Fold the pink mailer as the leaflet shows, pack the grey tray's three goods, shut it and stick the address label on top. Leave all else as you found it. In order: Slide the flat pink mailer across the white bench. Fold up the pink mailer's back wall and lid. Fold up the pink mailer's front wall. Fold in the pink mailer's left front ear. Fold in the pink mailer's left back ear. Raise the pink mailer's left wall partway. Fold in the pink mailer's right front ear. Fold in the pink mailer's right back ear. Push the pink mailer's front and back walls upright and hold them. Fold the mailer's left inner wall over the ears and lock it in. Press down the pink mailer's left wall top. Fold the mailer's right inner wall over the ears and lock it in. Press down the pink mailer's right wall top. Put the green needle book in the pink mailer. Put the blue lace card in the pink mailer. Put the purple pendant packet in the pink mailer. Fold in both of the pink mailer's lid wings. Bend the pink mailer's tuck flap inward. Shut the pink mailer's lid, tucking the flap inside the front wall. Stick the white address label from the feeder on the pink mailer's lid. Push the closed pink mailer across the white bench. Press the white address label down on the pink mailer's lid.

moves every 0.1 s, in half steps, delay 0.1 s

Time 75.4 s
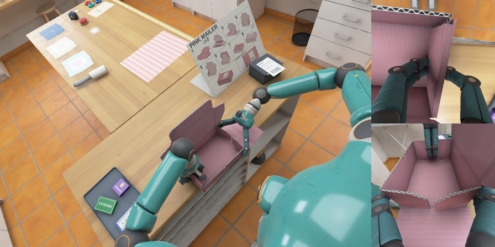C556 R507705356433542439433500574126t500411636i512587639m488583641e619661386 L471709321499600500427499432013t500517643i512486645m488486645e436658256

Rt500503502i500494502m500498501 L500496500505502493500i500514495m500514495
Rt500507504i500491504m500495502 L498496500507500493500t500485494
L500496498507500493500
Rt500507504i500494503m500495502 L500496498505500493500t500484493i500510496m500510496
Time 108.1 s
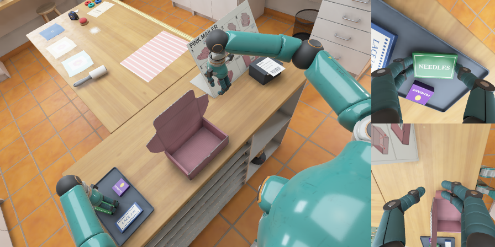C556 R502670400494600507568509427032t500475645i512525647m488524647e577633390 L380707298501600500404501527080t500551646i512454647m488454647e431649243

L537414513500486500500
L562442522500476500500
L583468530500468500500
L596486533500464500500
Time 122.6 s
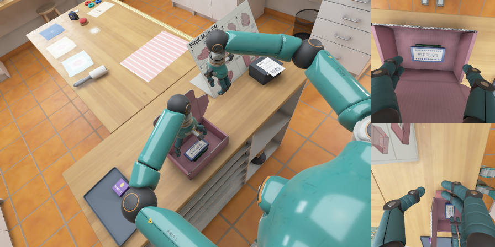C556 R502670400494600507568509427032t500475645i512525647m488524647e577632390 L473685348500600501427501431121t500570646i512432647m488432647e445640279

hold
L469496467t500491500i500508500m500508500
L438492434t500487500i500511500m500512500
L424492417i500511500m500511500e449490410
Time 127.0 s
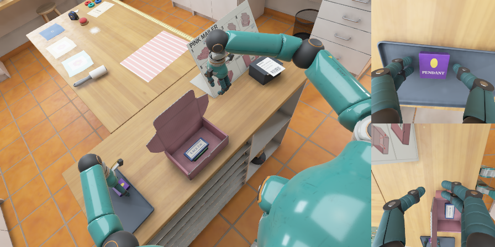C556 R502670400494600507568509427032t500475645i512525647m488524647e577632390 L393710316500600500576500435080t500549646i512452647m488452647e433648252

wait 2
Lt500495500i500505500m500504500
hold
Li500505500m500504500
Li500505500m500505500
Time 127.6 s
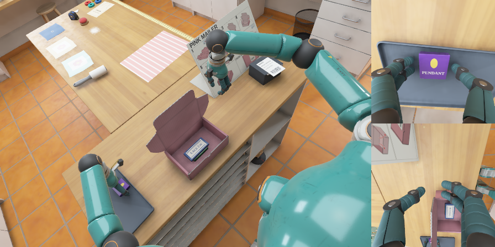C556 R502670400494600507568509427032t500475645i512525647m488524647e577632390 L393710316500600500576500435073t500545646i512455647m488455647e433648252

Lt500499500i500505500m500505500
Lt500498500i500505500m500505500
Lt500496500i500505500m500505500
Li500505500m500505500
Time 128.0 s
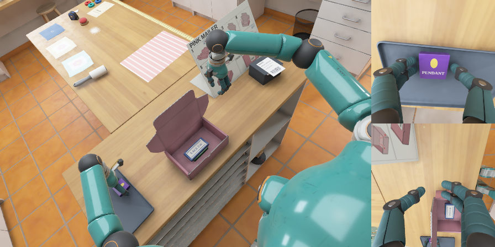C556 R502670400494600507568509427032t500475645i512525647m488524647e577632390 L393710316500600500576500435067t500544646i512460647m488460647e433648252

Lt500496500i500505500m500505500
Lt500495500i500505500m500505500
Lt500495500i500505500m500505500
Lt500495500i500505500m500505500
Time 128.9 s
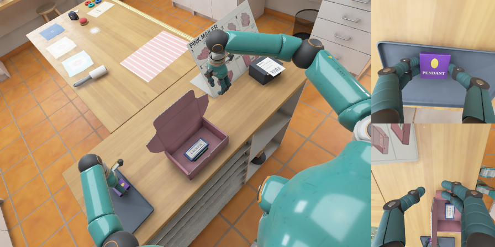C556 R502670400494600507568509427032t500475645i512525647m488524647e577632390 L393710316500600500576500435052t500537645i512468646m488467647e433648252

Li500511498m500511498
Lm500512498
hold
Lt500486497
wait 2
L500454500
L502410502500504500500
L514398505500512500500
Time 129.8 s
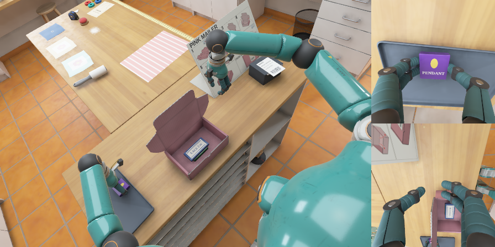C556 R502670400494600507568509427032t500475645i512525647m488524647e577632390 L393707316500600500576500435050t500536645i512468646m488468647e433647252

L532420503498522500500
L543446504500532500500
L547470504500536498500
L549488503500538498500
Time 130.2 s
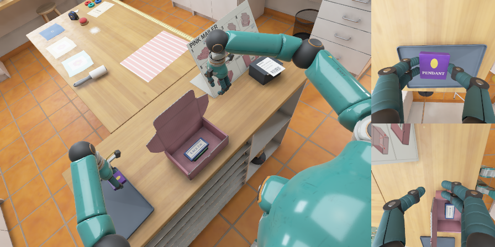C556 R502670400494600507568509427032t500475645i512525647m488524647e577632390 L399689317499600500565501424050t500535645i512468646m488468647e431639249

L549492505500538498500
L551494505500538498500e497494488
L551494505500538498500
L549494505500536500500
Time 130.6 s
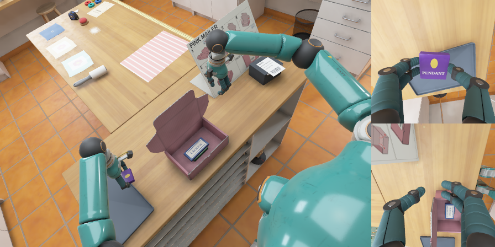C556 R502670400494600507568509427032t500475645i512525647m488524647e577632390 L410687317500600500541500409050t500535645i512468646m488468647e431638246

L551494505500536498500
L551496503500538498500
L549496503500538498500
L549494505500538500500
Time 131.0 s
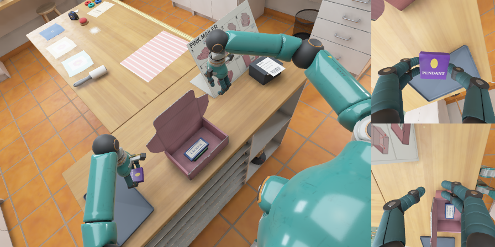C556 R502670400494600507568509427032t500475645i512525647m488524647e577632390 L420686318500600500514501401050t500535645i512468646m488468647e430638244

L549494505500538500500
L551494505500538498500
L551496505500536498500
L551496505500536498500
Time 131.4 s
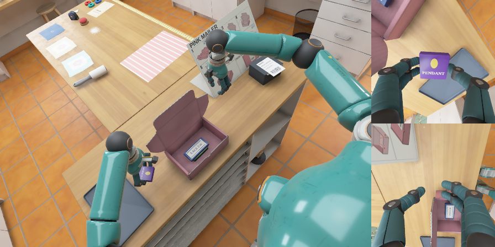C556 R502670400494600507568509427032t500475645i512525647m488524647e577632390 L431684319499600501486500401050t500535645i512468646m488468647e430638244

L551494507500538498500
L555494513500538498500e504494518
L560496520500536500500
L568496538500534500500
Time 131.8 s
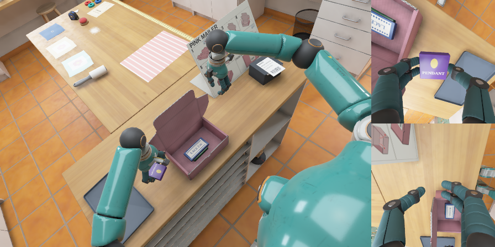C556 R502670400494600507568509427032t500475645i512525647m488524647e577632390 L442684321500600501459501409050t500535645i512468646m488468647e431638247

L574498557500532498500
L577498571500526498500
L576500577500520500500
L574500581500518500500
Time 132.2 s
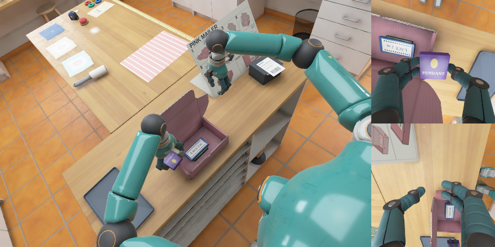C556 R502670400494600507568509427032t500475645i512525647m488524647e577632390 L458683331501600500439501421050t500535645i512468646m488468647e435639261

L574504579500518500500
L563524568502516500500
L547548554502512500500
L525572530e520528524
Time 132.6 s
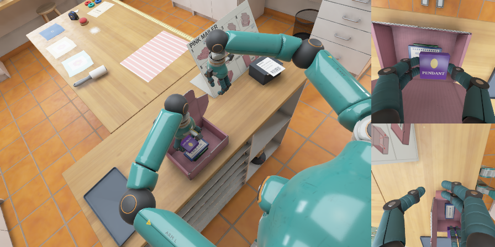C556 R502670400494600507568509427032t500475645i512525647m488524647e577632390 L473685348500600500429500429050t500535645i512468646m488468647e445640279

L509582509502502500500
L500570500
L500550500
L498524500
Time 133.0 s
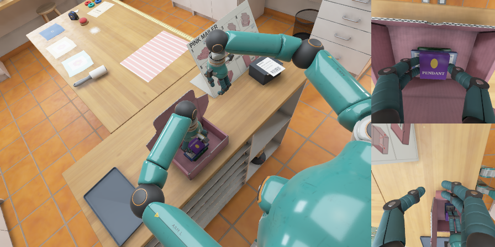C556 R502670400494600507568509427032t500475645i512525647m488524647e577632390 L476700352501600500427501431050t500535645i512468646m488468647e448647282

L500508500
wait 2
Lt500493499i500506499m500506499
Lt500501500i500501500m500501500
Lt500502500i500498500m500498500
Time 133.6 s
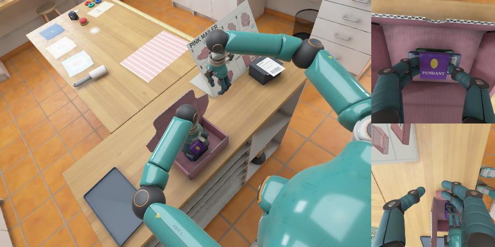C556 R502670400494600507568509427032t500475645i512525647m488524647e577632390 L476704352501600501427501431051t500536645i512468646m488468647e448649282

Lt500502500i500497500m500497500
Lt500503500i500496500m500496500
Lt500507500i500492500m500491500
Lt500505500
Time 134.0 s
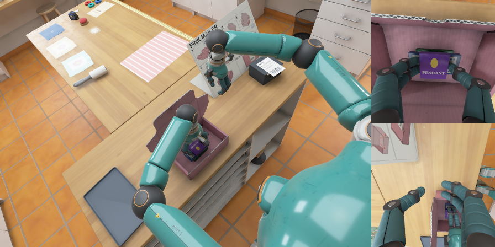C556 R502670400494600507568509427032t500475645i512525647m488524647e577632390 L476703352501600501427501431057t500539645i512465646m488465647e448649282

Li500494500m500494500
hold
hold
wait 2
L500488500
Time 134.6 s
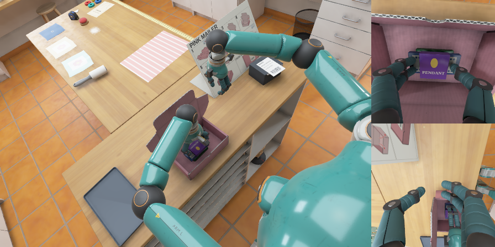C556 R502670400494600507568509427032t500475645i512525647m488524647e577632390 L476703352501600501427501431068t500543645i512458646m488458647e448649282

L500464500
L500436500
L500414502
L500426502
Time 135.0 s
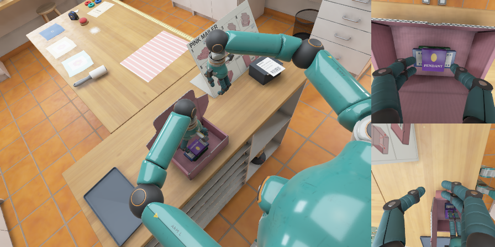C556 R502670400494600507568509427032t500475645i512525647m488524647e577632390 L476694352501600501427501431068t500543645i512458646m488458647e448645282

L500462500
hold
hold
hold
L477484468500508502500t500491500i500508500m500508500
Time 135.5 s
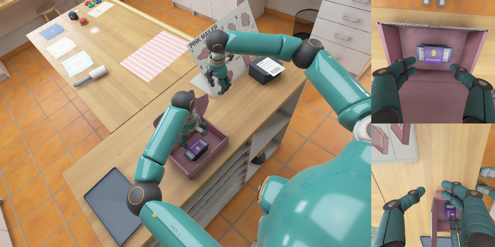C556 R502670400494600507568509427032t500475645i512525647m488524647e577632390 L476687352501600501427501431068t500543645i512458646m488458647e448640283

L454472438500516502500t500488500i500512500m500512500
L445474433500526500500t500488500i500512500m500512500
L452484442498532500500t500488500i500512500m500512500
L457488452498536502500t500497500i500502500m500502500
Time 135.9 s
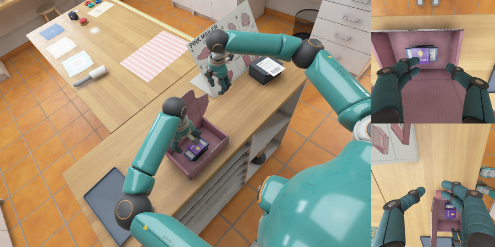C556 R502670400494600507568509427032t500475645i512525647m488524647e577632390 L469682342500600501420500440049t500534646i512467647m488467647e441639273

L457490454498536502500t500493499i500505499m500505499e475486450
L457490454498536502500t500499500i500501500m500501500
L457492454500536502500t500494499i500504499m500505499
L457492454500538502500t500498500i500502500m500503500
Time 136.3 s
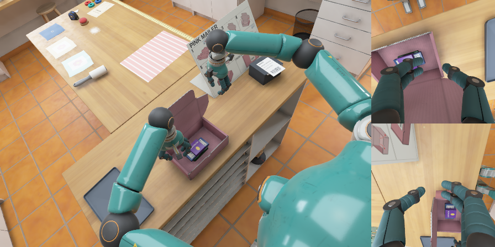C556 R502670400494600507568509427032t500475645i512525647m488524647e577632390 L459680332498600501407498463036t500526645i512473646m488473646e435637262

L456490456498538502500t500497500i500502500
L458490456498536502500t500492498i500506499m500506499
L458492458498536502500t500499500i500500501m500501500
L459490466500536502500t500502501i500500501
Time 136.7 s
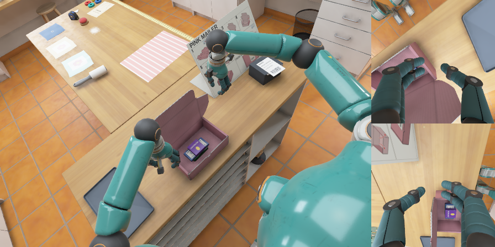C556 R502670400494600507568509427032t500475645i512525647m488524647e577632390 L450678322496600502401497490030t500523645i512476646m488476646e431635250

L462490477500536500500
L465488493500536500500
L466488505498536502500
L467486513498536504500t500501500
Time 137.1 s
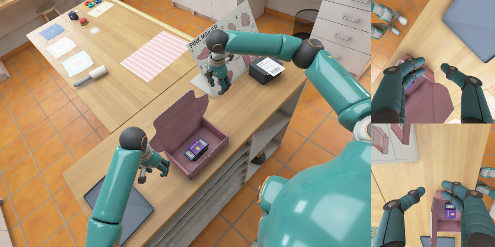C556 R502670400494600507568509427032t500475645i512525647m488524647e577632390 L442676317496600503402496517031t500524646i512476647m488477646e430634243

L468488519500538502500
L470488523500538502500
L470488525500536502500
L468486525500536502500
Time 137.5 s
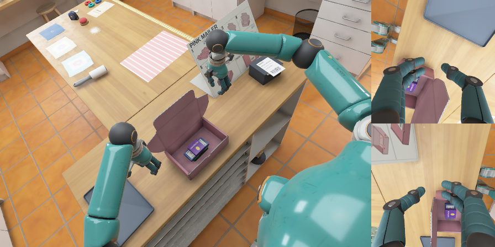C556 R502670400494600507568509427032t500475645i512525647m488524647e577632390 L435673321495600504410494543032t500525646i512476647m488477646e431633246

L468486525500536502500
L470488523500536504500
L472488523500534504500
L481492514500522502500
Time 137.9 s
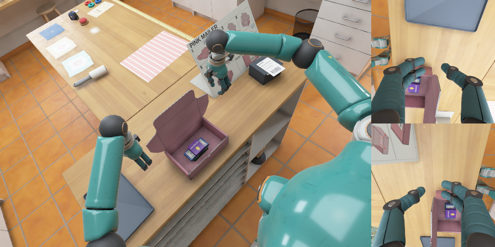C556 R502670400494600507568509427032t500475645i512525647m488524647e577632390 L428670326495600505425493566032t500525646i512476647m488477646e432632250

hold
hold
hold
R470500483t500505500i500494500m500495500 L519502530t500494500i500506500m500504501
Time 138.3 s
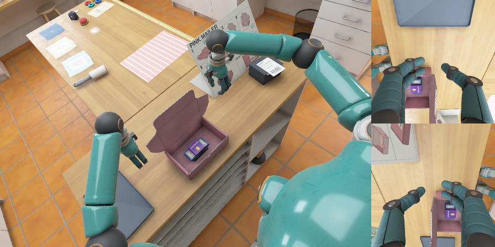C556 R502670400494600507568509427032t500475645i512525647m488524647e577632390 L426669328494600506432492573032t500525646i512476647m488477646e432631252

R443500465 L538502561500502500500e519494556
R436500458i500494500m500495500 L546500566i500506500m500505500
R448500461t500505500i500494500m500495500 L543498550t500494500i500506500m500506500
R463500465t500504500i500494500m500495500 L537502533t500494500i500506500m500506500
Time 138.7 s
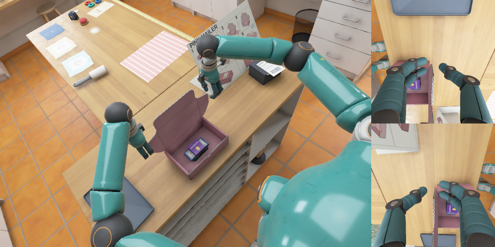C556 R493670395494600506568508427023t500480645i512519647m488520647e568632387 L432669337495600506432492573022t500520646i512481647m488480647e435630261

R476498476t500504500i500494500m500495500 L526500522i500506500m500505500
R489500487t500504500i500494500m500495500 L513500511t500494500i500506500m500506500
R498502496500504502500t500504500i500494500m500495500 L504500504502498500500t500494500i500506500m500506500
R502500498498516502500t500504500i500494500m500495500 L502500498502484500500t500494500i500506500m500506500
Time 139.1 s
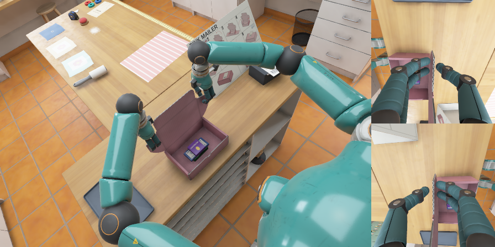C556 R487670389495600507568509427012t500484645i512513647m488514647e563632384 L438669343494600506432492573010t500514646i512487647m488486647e438631267

R505500493498528502500t500504500i500494500m500495500 L505500493502470498500t500494500i500506500m500506500
R505500491498534502500t500504500i500494499m500495500 L507500493502464498500t500495500i500505500m500506500
R505500491498538502500t500504500m500494500 L507500493502464498500t500496498i500503498m500504498
R505500491498538502500t500502499m500498499e506496503 L510500495502464498500t500491494i500506496m500508495
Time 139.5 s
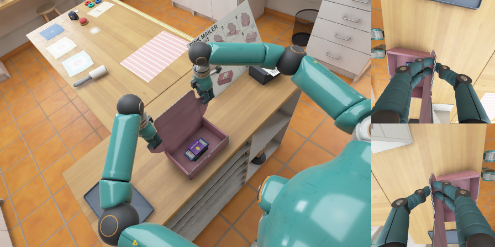C556 R488670388494600507554509416002t500489645i512506647m488509647e563633385 L439669342495600506420492560000t500509647i512493648m488490648e437631266

R505500491498536502500t500507496i500495497m500494496e511488505 L510502495504464498500t500485491i500509494m500513493
R503500490496536502500t500513493i500491495m500489494e508484503 L510500497504464498500t500484492i500508496e497496494
R503500488496536504500t500515493i500490495m500488494e506488501 L510498497502464498500t500485493
R501498488498536504500i500492497m500488495 L512498499502464498500
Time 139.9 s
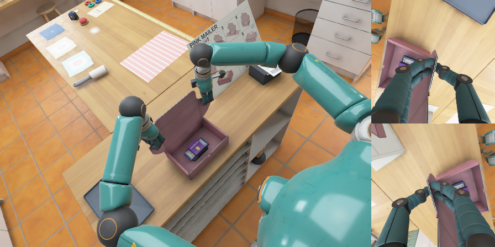C556 R489670386495600506529508405000t500489645i512503645m488509646e565631385 L441670340495600507407493536000t500508645i512495645m488490647e436632265

R501502488498536502500 L514500499502462498500m500514494
R499500486498536502500 L514500501502462498500
R497500486498536504500 L512500503504464498500
R495500486496536504500 L514500503504464498500
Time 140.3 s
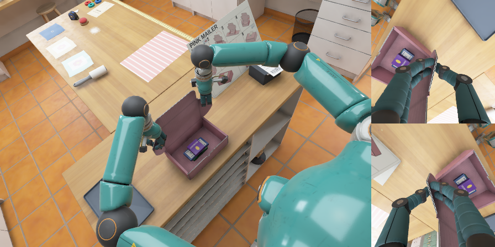C556 R490670384495600507502507400000t500489645i512502645m488508646e565630386 L443669340494600506401494509000t500508645i512495645m488491647e436631264

R495500486496536504500 L514498503504464498500
R497498484498536502500 L514498503502464498500
R499500484498536502500 L516500502502464498500e502490504
R498502482498536504500 L518502500504464498500e500480496
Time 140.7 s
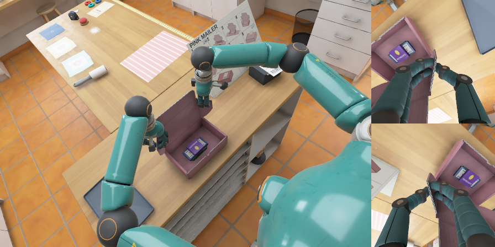C556 R489670382495600507475505403000t500489645i512502645m488508646e565631385 L445669340494600506402495482000t500508645i512495645m488492647e437632265

R500504480498536504500 L522502496504464498500e497486492
R502504478499536506500 L522504496506464499500
R502506478501534508500 L522506496508466501500
R502506480503534512500 L520504498510466503500i500507497m500511495
